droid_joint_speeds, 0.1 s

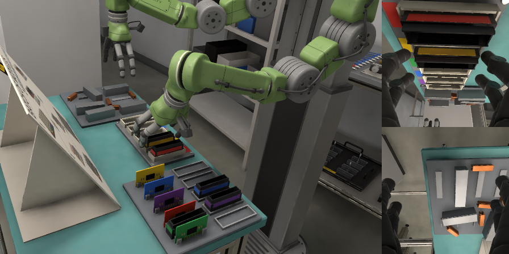R joints 20 -23 79 54 122 145 12, 451 -334 97, 0 0 -100, 0 100 0, 126, tips 18 -74 147, 18 74 147, -18 74 147, -18 -74 147. L joints -7 -9 50 65 164 127 -31, 492 31 48, -1 -47 -88, 100 0 -1, 91, tips 18 54 147, 18 -53 147, -18 -53 146, -18 53 146. Torso joints 783. Base. Camera 890 718 542, -51 -70 -51, -84 54 10

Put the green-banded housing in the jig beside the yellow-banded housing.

[0.00, 0.00, 0.00, 0.00, 0.00, 0.00, 0.00, 0.00, 0.000, 0.000, 0.000, 0.000, 0.000, 0.000, 0.000, 0.000, 0.000, 0.000, 0.000, 0.000, -0.02, 0.00, 0.04, 0.01, -0.04, 0.06, 0.01, 0.28, 0.000, 0.000, 0.000, 0.000, 0.000, 0.000, 0.000, 0.000, 0.000, 0.000, 0.000, 0.000, 0.000, 0.000, 0.000, 0.00]
